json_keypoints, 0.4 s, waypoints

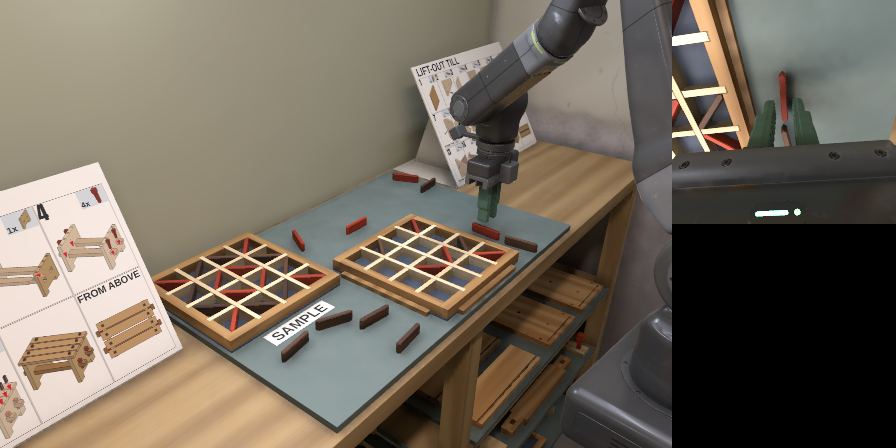R 494 -146 61, 0 0 -100, 7 -100 0, 18. Base. Camera -85 767 575, 66 -59 -46, -67 -74 -1
{"arm": {"points": [494.4, -145.9, 180.7, 492.9, -126.7, 60.7, 495.6, -164.4, 60.6]}, "base": [0.0, 0.0, 0.000]}

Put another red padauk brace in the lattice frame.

{"arm": {"points": [494.1, -145.8, 147.9, 493.1, -126.5, 27.9, 494.5, -164.3, 27.8]}}
